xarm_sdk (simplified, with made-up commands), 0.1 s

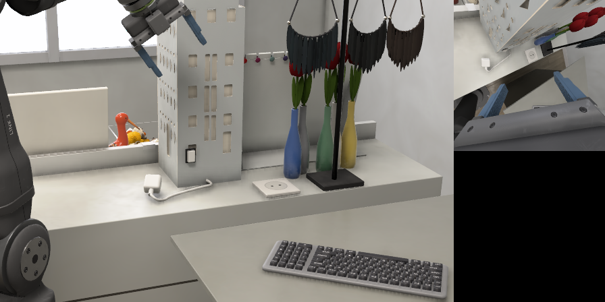R 401 282 328, 57 11 -81, 82 -8 56, 98. Camera -43 -1135 642, 34 88 -33, 93 -36 2
arm.set_servo_cartesian([401.3, 282.2, 327.6, 145.3, -7.8, 89.9])
arm.set_gripper_position(757)

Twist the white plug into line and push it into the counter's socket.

arm.set_servo_cartesian([386.6, 304.2, 316.7, 145.2, -2.5, 97.9])
